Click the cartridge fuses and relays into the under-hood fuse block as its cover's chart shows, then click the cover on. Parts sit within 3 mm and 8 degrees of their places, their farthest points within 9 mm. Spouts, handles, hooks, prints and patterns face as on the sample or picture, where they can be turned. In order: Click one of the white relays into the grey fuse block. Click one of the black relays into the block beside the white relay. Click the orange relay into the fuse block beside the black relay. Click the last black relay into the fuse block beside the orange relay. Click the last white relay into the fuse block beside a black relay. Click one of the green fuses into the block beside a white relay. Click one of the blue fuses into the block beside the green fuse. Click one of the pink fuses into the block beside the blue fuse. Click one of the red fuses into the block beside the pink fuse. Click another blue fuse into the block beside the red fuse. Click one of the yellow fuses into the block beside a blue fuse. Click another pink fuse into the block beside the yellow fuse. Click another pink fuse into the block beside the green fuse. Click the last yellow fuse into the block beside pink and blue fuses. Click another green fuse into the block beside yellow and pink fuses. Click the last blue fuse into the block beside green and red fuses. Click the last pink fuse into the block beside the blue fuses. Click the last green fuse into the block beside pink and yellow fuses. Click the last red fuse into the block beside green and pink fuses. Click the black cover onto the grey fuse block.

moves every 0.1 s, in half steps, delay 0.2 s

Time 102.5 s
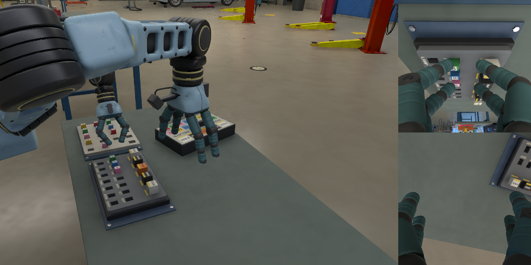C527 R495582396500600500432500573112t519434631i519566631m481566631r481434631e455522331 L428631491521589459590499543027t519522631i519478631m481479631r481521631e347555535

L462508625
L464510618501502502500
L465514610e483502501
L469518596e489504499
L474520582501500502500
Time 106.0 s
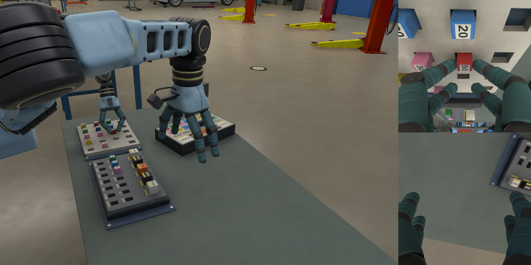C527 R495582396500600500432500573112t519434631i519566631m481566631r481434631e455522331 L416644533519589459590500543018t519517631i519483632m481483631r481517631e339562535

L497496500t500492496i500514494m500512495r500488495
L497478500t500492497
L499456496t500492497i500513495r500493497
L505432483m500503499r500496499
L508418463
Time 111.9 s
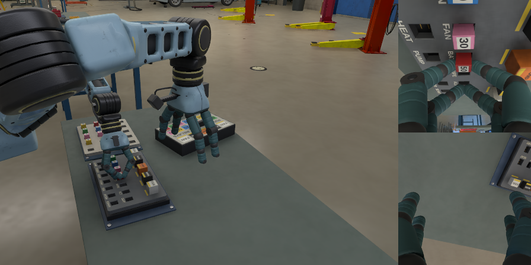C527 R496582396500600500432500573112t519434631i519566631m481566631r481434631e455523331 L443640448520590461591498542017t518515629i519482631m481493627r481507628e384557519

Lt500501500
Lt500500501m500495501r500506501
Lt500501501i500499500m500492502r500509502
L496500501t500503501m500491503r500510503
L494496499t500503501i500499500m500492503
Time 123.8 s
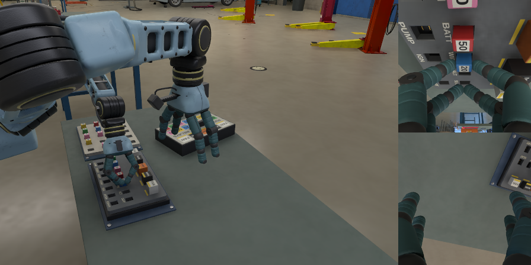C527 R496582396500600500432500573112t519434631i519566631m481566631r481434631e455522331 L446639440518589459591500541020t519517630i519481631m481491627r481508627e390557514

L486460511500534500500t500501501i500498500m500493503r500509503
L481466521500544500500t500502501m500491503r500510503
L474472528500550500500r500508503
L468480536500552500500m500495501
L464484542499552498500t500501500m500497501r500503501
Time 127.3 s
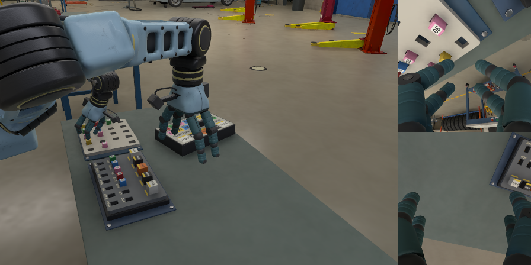C527 R495582396500600500432500573112t519434631i519566631m481566631r481434631e455522331 L401631503458589517462500407026t519521631i519479631m481479631r481522631e364552531

L477514539500550500500
L479514535500550500500
L481516531500550500500
L484516528500552500500e481488505
L486518524502552499500e483490504
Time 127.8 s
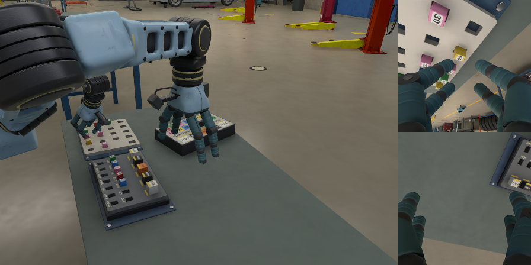C527 R495582396500600500432500573112t519434631i519566631m481566631r481434631e455522331 L397633510466589529435499424026t519521631i519479631m481479631r481522631e360551533

L489518522500550500500
L489518519500544500500
L488518517500538500500
L492514512
L494508505500514500500
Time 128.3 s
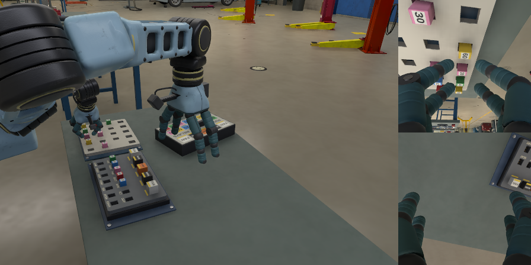C527 R495582396500600500432500573112t519434631i519566631m481566631r481434631e455522331 L396637515477589539413499450026t519521631i519479631m481479631r481522631e355550534

L497502503
hold
hold
hold
L497508500
L497518503
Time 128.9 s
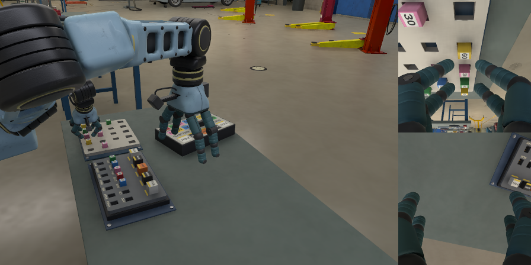C527 R495582396500600500432500573112t519434631i519566631m481566631r481434631e455522331 L395638516481589541409499458026t519521631i519479631m481479631r481522631e354550534

L497524503
L498524501
L497520500
L497516500e497516503
L497510500e494518502
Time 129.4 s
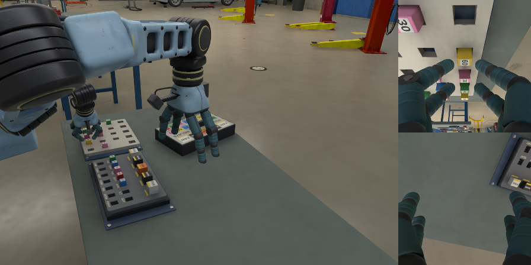C527 R495582396500600500432500573112t519434631i519566631m481566631r481434631e455522331 L395642517480589541409499458026t519521631i519479631m481479631r481522631e355552534

Le494512502
hold
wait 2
Lt500496500i500505500m500505500r500496500
hold
Lt500496500m500505500r500496500
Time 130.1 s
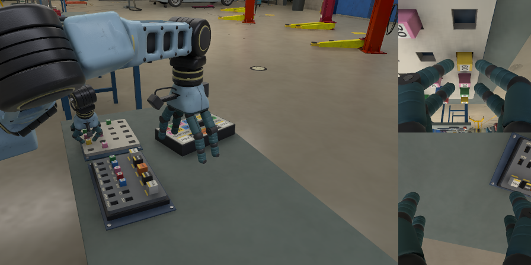C527 R495582396500600500432500573112t519434631i519566631m481566631r481434631e455522331 L395644517481589540409499458026t519521631i519479631m481479631r481522631e354554534

Lt500496500i500504500m500504500r500496500
Lt500499500i500501500m500502500r500499500
Lt500497499i500506498m500506498r500495498
Lt500494498i500511496m500510496r500491497
Lt500492497i500513495m500512495r500489496
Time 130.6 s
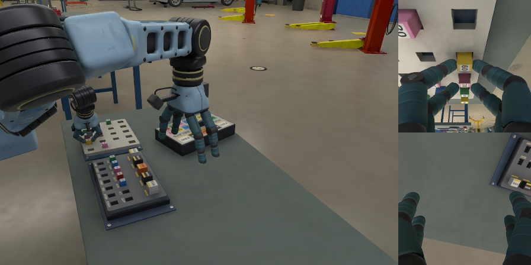C527 R495582396500600500432500573112t519434631i519566631m481566631r481434631e455522331 L395644517481589540409499458017t519516631i519484631m481485631r481516631e354554534

L497490500
L497470500t500491497i500513495m500506498r500494498
L499452498502492499500
L499444496502478499500
L503446488500464500500
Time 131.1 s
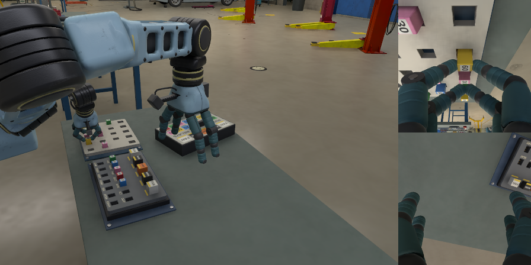C527 R495582396500600500432500573112t519434631i519566631m481566631r481434631e455522331 L395641517480589541409499458014t519515630i519485631m481495627r481508628e354553534

L507450479500456500500
L513456469500452500500
L520464461500450500500
L524474453500450500500
L526482449500450500500
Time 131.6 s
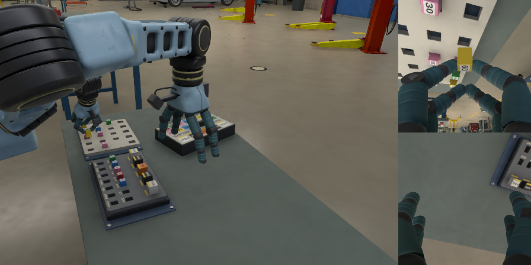C527 R495582396500600500432500573112t519434631i519566631m481566631r481434631e455522331 L397630512470589534426500433014t519515630i519485631m481495628r481508628e356550533

L527488447500450500500
L527494445500450500500
L527498445500450500500
L530500445499450498500
L530500445499450498500e537510483
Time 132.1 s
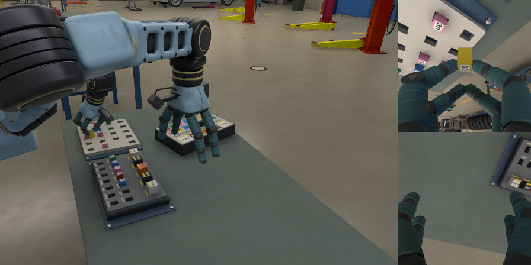C527 R496582396500600500432500573112t519434631i519566631m481566631r481434631e455522331 L402628501460589521453500411014t519515630i519485631m481495628r481508628e366552530

L530500445499450498500
L529498443500448500500
L529498443500448500500
L530500445499450498500
L530500445499450498500
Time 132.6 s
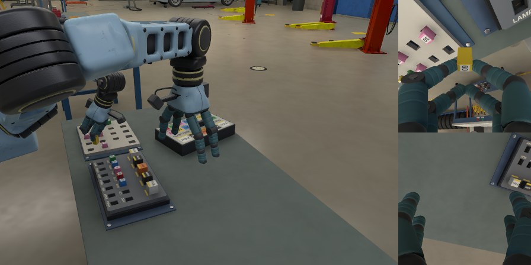C527 R496582396500600500432500573112t519434631i519566631m481566631r481434631e455523331 L408628491455589508484500401014t519515630i519485631m481495628r481508628e372554527

L530500445499450498500
L530500445500450500500
L532500444499450498500
L532498444499450498500
L532498444499450498500
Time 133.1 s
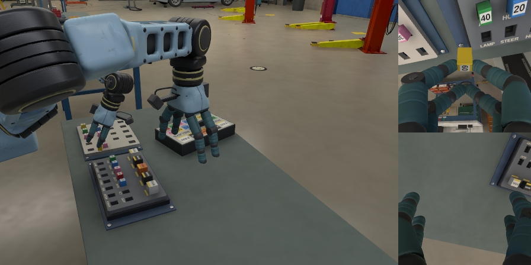C527 R496582396500600500432500573112t519434631i519566631m481566631r481434631e455523331 L416628478456589490522500403014t519515630i519485631m481495628r481508628e378557524

L533500445500450500500
L533500445499450498500
L533500445499450498500
L533498445499450498500
L533498445500450500500
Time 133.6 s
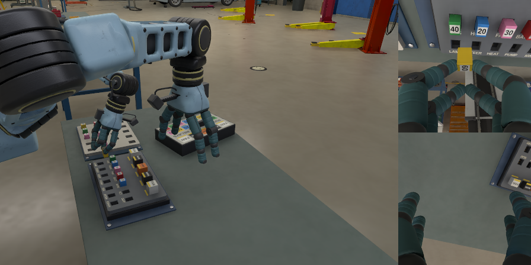C527 R496582396500600500432500573112t519434631i519566631m481566631r481434631e455523331 L424628466463589475555500416014t519515630i519485631m481495628r481508628e382560521

L533498445500448500500
L534500447499448498500
L534500447499450498500e511500488
L534498447499450498500e514498486
L534498447499450498500e516496485
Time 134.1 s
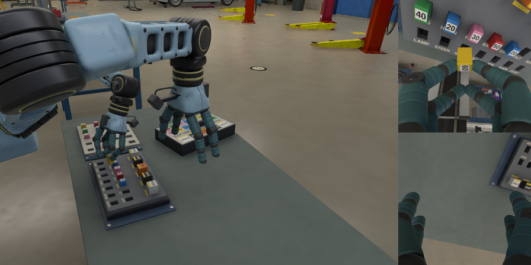C527 R496582396500600500432500573112t519434631i519566631m481566631r481434631e455523331 L431628455473589464581500441014t519515630i519485631m481495628r481508628e385561518

L534500447500450500500
L533500448500450500500
L533498448500450497500
L532498451500448497500
L531500452499448498500
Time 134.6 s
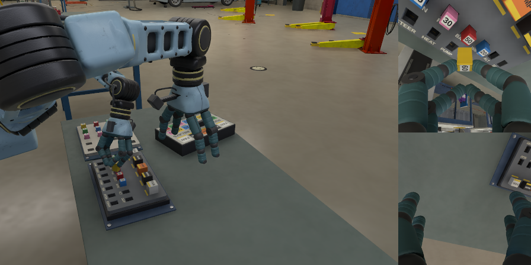C527 R496582396500600500432500573112t519434631i519566631m481566631r481434631e455522331 L439628444487590457596500472014t519515630i519485631m481495628r481508628e389560515

L530502458499450498500
L529504459499450498500
L525506464499450498500
L522508467500450500500
L519512472500450500500
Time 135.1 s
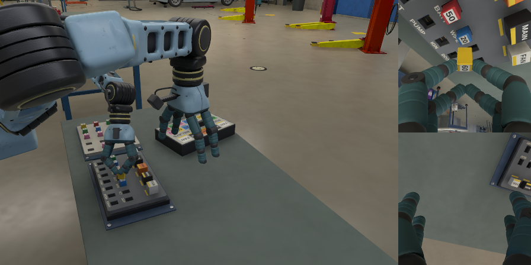C527 R496582396500600500432500573112t519434631i519566631m481566631r481434631e455522331 L446629436504590456600500507014t519515630i519485631m481495628r481508628e392558512

L517516479500450500500
L512522486499456498500
L507528492499466498500
L500526497
L499516498500490500500
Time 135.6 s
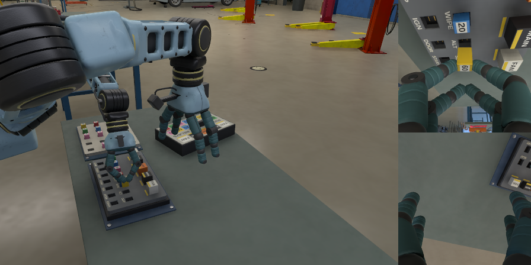C527 R496582396500600500432500573112t519434631i519566631m481566631r481434631e455522331 L450632432516590459593500536014t519515630i519485631m481495628r481508628e394556509

hold
hold
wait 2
L497502503
L497504503499500498500
L497508503
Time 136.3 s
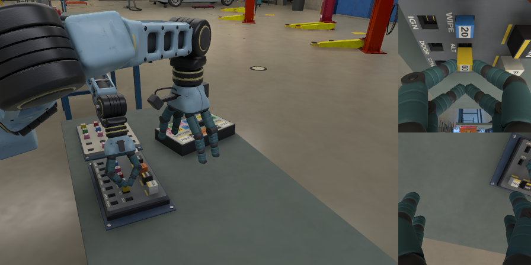C527 R496582396500600500432500573112t519434631i519566631m481566631r481434631e455522331 L451635431519590460591500542014t519515630i519485631m481495628r481508628e395556508

L496510501
L496510501
L497510500
hold
L497504500
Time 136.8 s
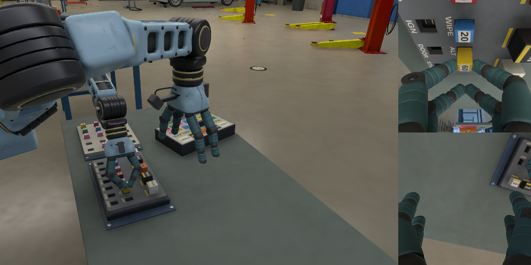C527 R496582396500600500432500573112t519434631i519566631m481566631r481434631e455522331 L450637432519589459591500542014t519515630i519485631m481495628r481508628e395558508

hold
hold
hold
L498504501t500484493i500525488m500515492r500485492
L500506500t500474485i500539474m500528479r500471479
L500514500t500468480i500545464m500534470r500464470
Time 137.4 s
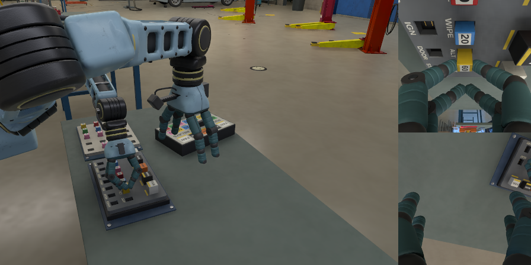C527 R495582396500600500432500573112t519434631i519566631m481566631r481434631e455522331 L450638432519589459591500542013t518515630i519485631m481495627r481507628e395558508

L502520499i500546463
L502524499i500546462m500534470r500465470
L500526500
L500522500
hold
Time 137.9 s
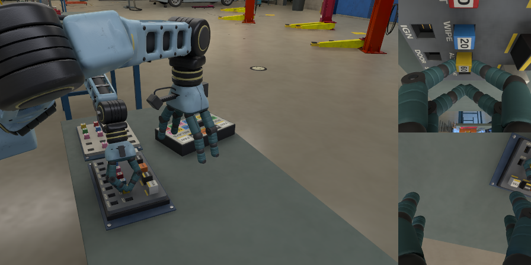C527 R495582396500600500432500573112t519434631i519566631m481566631r481434631e455522331 L451640431519589459591500542011t518513629i519485630m481497627r481506627e395560507

L498508501
L500498503
L500496503
hold
hold
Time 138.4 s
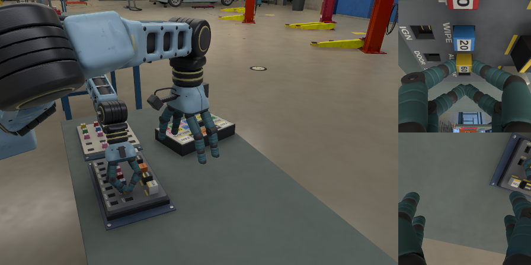C527 R496582396500600500432500573112t519434631i519566631m481566631r481434631e455522331 L451640431519590460591500542011t518513629i519485630m481497627r481506627e395560507

hold
L498498501t500483492i500528485m500519487r500480487
Lt500499500i500499500m500501500r500501500
L497498503t500502500i500498500m500498500r500502500
Lt500504500i500496500m500496500r500504500
Lt500504500m500496500r500503500
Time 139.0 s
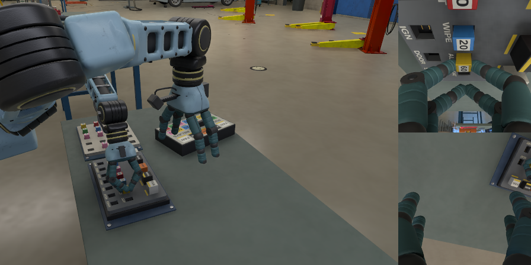C527 R496582396500600500432500573112t519434631i519566631m481566631r481434631e455522331 L451640432519589459591500542016t518514630i519482631m481495627r481508628e395559508

hold
Lt500501500m500493501r500505501
Lt500502501i500499500m500490502r500507502
Lt500502501i500499500m500490503r500508503
L496498498t500503501i500498500m500492502r500507502
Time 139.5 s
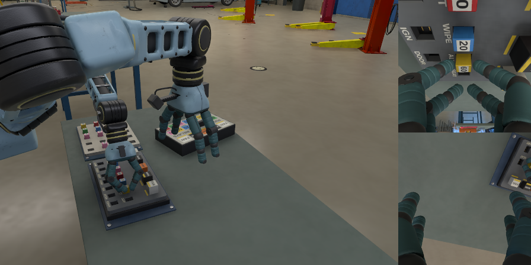C527 R495582396500600500432500573112t519434631i519566631m481566631r481434631e455522331 L451640432519589459591500542021t518518630i519480631m481489628r481512628e395559508

L496490498500502500500m500495502
L496474498500506500500m500496501r500503501
L494462502500514500500r500502501
L491458508500528500500
L485462517500540500500
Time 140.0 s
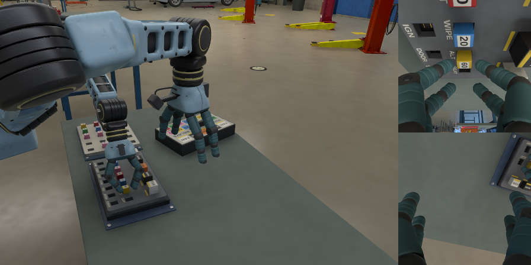C527 R496582396500600500432500573112t519434631i519566631m481566631r481434631e455522331 L450637432518589459592500540026t518521631i519478631m481479631r481521631e394558508

L482470525500548500500
L476476534500550500500
L473482540500552500500
L471488544498552501500
L469492545498552501500
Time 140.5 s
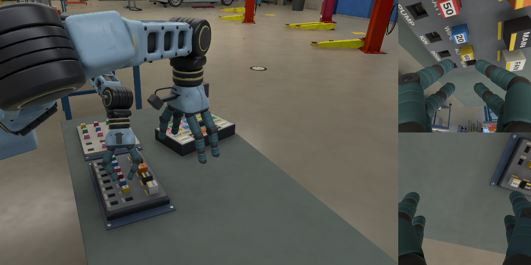C527 R496582396500600500432500573112t519434631i519566631m481566631r481434631e455522331 L447631436506589456599499513026t518521631i519478631m481479631r481521631e392559511

L469496548500552500500
L470498549500550500500
L470498549500550500500
L470498549500550500500
L470498549500552500500
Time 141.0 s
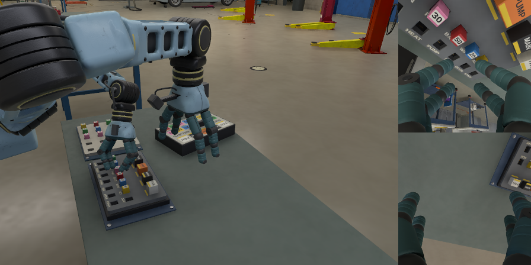C527 R496582396500600500432500573112t519434631i519566631m481566631r481434631e455522331 L441630446489589456597500474026t518521631i519478631m481479631r481521631e388561515

L470500549500552500500
L470500549500552500500
L472500551500552500500
L470498552501552502500
L470498552501550502500
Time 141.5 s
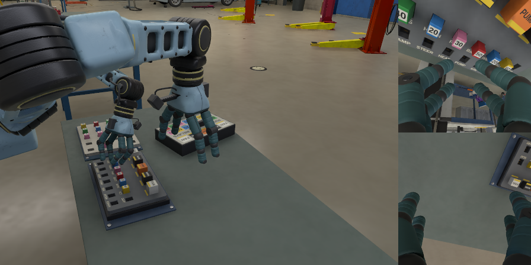C527 R496582396500600500432500573112t519434631i519566631m481566631r481434631e455522331 L435630457474589463581499442026t518521631i519478631m481479631r481521631e386562517

L470500552500550500500
L472500551500550500500
L473500553500552500500
L473498553502552499500
L473498553502552499500
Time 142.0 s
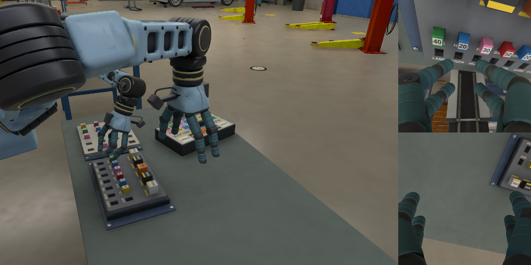C527 R496582396500600500432500573112t519434631i519566631m481566631r481434631e455522331 L430630466464589473559499419026t518521631i519478631m481479631r481521631e385561518

L473498553501550502500
L473500553501550502500e498484504
L473500553501550502500
L474498551500552500500
L473498553500552500500
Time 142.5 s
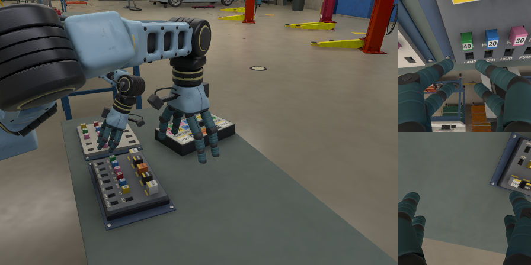C527 R495582396500600500432500573112t519434631i519566631m481566631r481434631e455522331 L424630477457589488527500404026t518521631i519478631m481479631r481521631e384559519

L474498554500550500500
L474500554500550500500
L476502553500550500500
L476502550500552500500
L476504550502552499500
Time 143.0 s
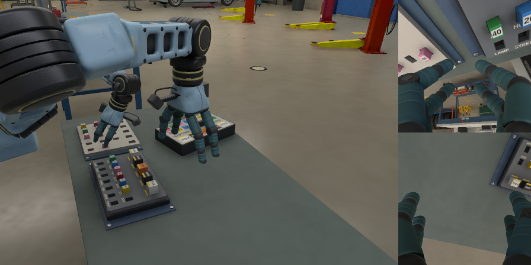C527 R495582396500600500432500573112t519434631i519566631m481566631r481434631e455523331 L419630490455589505487499401026t518521631i519478631m481479631r481521631e380556522

L478506549503552500500
L479510547501550502500
L481510543500550500500
L483512539500550500500
L485514535500550500500
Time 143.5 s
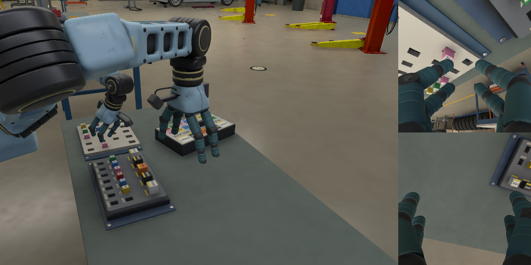C527 R496582396500600500432500573112t519434631i519566631m481566631r481434631e455523331 L415632500460589521453500412026t518521631i519478631m481479631r481521631e376554525

L485516532500550500500
L488516530500550500500
L488516527500552500500
L490516523500552500500
L492518522502548499500e491488505
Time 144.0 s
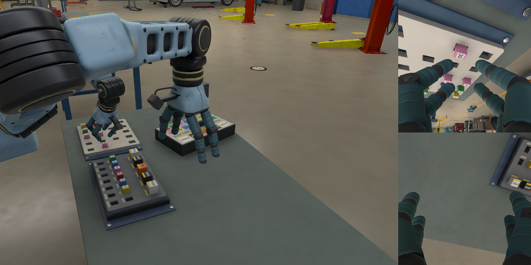C527 R496582396500600500432500573112t519434631i519566631m481566631r481434631e455523331 L413635507470589533425499433026t518521631i519478631m481479631r481521631e372553527

Re504498499 L492518519502542499500e489492506
L493516516500532500500e493492503
Le491500505
hold
hold
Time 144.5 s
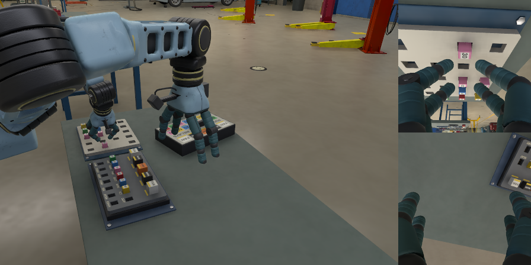C527 R496582396500600500432500573112t519434631i519566631m481566631r481434631e455523331 L412638510480589540410500456026t518521631i519478631m481479631r481521631e370552529

L497500500
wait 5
L497500503
hold
hold
hold
hold
